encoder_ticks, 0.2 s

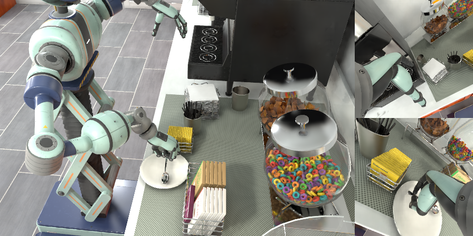R joints 63 74 -82 132 37 -65 70, 458 -293 24, 0 -1 -100, 100 -2 0, 0, tips 18 37 106, 19 55 107, 6 43 68, -10 40 60. L joints 112 39 -75 130 84 -102 88, 420 99 321, 1 0 -100, -100 0 -1, 96, tips 15 12 123, 21 -106 124, 4 -106 125, -13 -107 122. Torso joints 457. Camera 591 -1174 947, -8 77 -64, 99 11 0
2769,2894,1111,3546,2468,1305,2841,0,18,37,106,19,55,107,6,43,68,-10,40,60,3327,2490,1196,3522,3001,892,3054,96,15,12,123,21,-106,124,4,-106,125,-13,-107,122,457

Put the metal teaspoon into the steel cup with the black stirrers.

2769,2893,1111,3546,2468,1304,2841,0,18,40,105,20,52,106,6,44,67,-10,41,60,3327,2491,1196,3522,3001,892,3054,96,15,12,123,21,-106,124,4,-106,125,-13,-107,122,457
